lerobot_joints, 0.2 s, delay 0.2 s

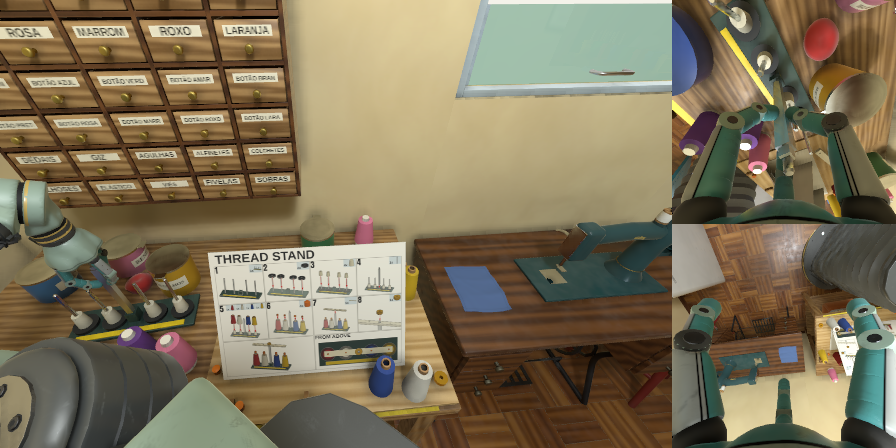R joints 154 56 -114 102 -110 149 76, 336 -337 1405, 0 0 -100, 0 100 0, 142, tips 0 -82 147, 71 41 147, -71 41 147. L joints 113 122 -106 88 -136 106 -19, 129 730 1018, 9 5 -100, 67 74 10, 9, tips 0 10 145, 12 -8 146, -11 -7 146. Torso joints 492. Base. Camera 92 49 1537, 63 43 -65, 57 -82 0
{"right_j1.pos": 154.3, "right_j2.pos": 56.2, "right_j3.pos": -113.8, "right_j4.pos": 102.4, "right_j5.pos": -110.2, "right_j6.pos": 148.9, "right_j7.pos": 76.4, "right_grip.pos": 100, "right_thumb_x.pos": 0.0, "right_thumb_y.pos": -81.8, "right_thumb_z.pos": 146.7, "right_index_x.pos": 70.7, "right_index_y.pos": 40.8, "right_index_z.pos": 146.7, "right_middle_x.pos": -70.7, "right_middle_y.pos": 40.8, "right_middle_z.pos": 146.7, "left_j1.pos": 113.2, "left_j2.pos": 121.8, "left_j3.pos": -105.9, "left_j4.pos": 87.8, "left_j5.pos": -135.7, "left_j6.pos": 106.3, "left_j7.pos": -18.9, "left_grip.pos": 7, "left_thumb_x.pos": 0.0, "left_thumb_y.pos": 10.3, "left_thumb_z.pos": 145.0, "left_index_x.pos": 12.5, "left_index_y.pos": -7.7, "left_index_z.pos": 145.5, "left_middle_x.pos": -11.3, "left_middle_y.pos": -6.6, "left_middle_z.pos": 146.0, "t1.pos": 491.9, "forward.pos": 0.0, "left.pos": 0.0, "turn_left.pos": 0.0}

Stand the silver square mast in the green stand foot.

{"right_j1.pos": 154.2, "right_j2.pos": 56.1, "right_j3.pos": -113.7, "right_j4.pos": 102.4, "right_j5.pos": -110.2, "right_j6.pos": 148.9, "right_j7.pos": 76.5, "right_grip.pos": 100, "right_thumb_x.pos": 0.0, "right_thumb_y.pos": -81.8, "right_thumb_z.pos": 146.7, "right_index_x.pos": 70.7, "right_index_y.pos": 40.8, "right_index_z.pos": 146.8, "right_middle_x.pos": -70.7, "right_middle_y.pos": 40.8, "right_middle_z.pos": 146.8, "left_j1.pos": 113.4, "left_j2.pos": 121.8, "left_j3.pos": -106.2, "left_j4.pos": 87.6, "left_j5.pos": -135.7, "left_j6.pos": 106.2, "left_j7.pos": -18.9, "left_grip.pos": 4, "left_thumb_x.pos": 0.0, "left_thumb_y.pos": 11.5, "left_thumb_z.pos": 144.9, "left_index_x.pos": 13.6, "left_index_y.pos": -7.6, "left_index_z.pos": 145.5, "left_middle_x.pos": -12.4, "left_middle_y.pos": -6.5, "left_middle_z.pos": 146.0, "t1.pos": 491.9, "forward.pos": 0.0, "left.pos": -0.1, "turn_left.pos": 0.0}
